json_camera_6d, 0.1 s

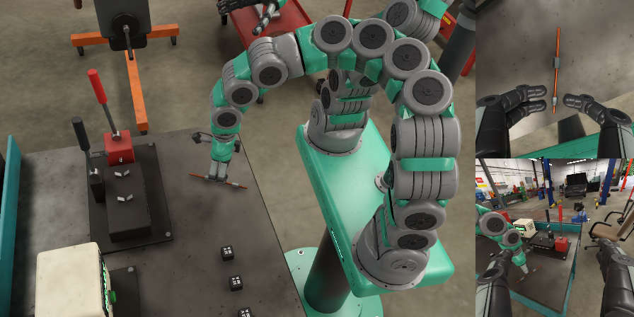R 4 -365 1124, -77 60 -21, -60 -58 55, 126, tips 0 -75 146, 12 74 147, -12 74 147. L -40 38 1176, -5 66 75, 28 -71 65, 21, tips 0 20 129, 12 -19 131, -12 -19 131. Camera 961, 5 -66 -75
{"right": {"position": [0.004, -0.365, 1.124], "rotation": [-0.206, -0.546, -0.812, -0.602, -0.583, 0.545], "gripper": 0.126, "thumb": [0.000, -0.075, 0.146], "index": [0.012, 0.074, 0.147], "middle": [-0.012, 0.074, 0.147]}, "left": {"position": [-0.040, 0.038, 1.176], "rotation": [-0.959, -0.240, 0.148, 0.278, -0.711, 0.646], "gripper": 0.021, "thumb": [0.000, 0.020, 0.129], "index": [0.012, -0.019, 0.131], "middle": [-0.012, -0.019, 0.131]}}

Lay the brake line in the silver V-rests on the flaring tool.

{"right": {"position": [0.005, -0.365, 1.124], "rotation": [-0.206, -0.546, -0.812, -0.602, -0.583, 0.545], "gripper": 0.126, "thumb": [0.000, -0.075, 0.146], "index": [0.012, 0.074, 0.147], "middle": [-0.012, 0.074, 0.147]}, "left": {"position": [-0.041, 0.040, 1.178], "rotation": [-0.959, -0.242, 0.146, 0.278, -0.713, 0.644], "gripper": 0.022, "thumb": [0.000, 0.020, 0.129], "index": [0.012, -0.019, 0.131], "middle": [-0.012, -0.019, 0.131]}}
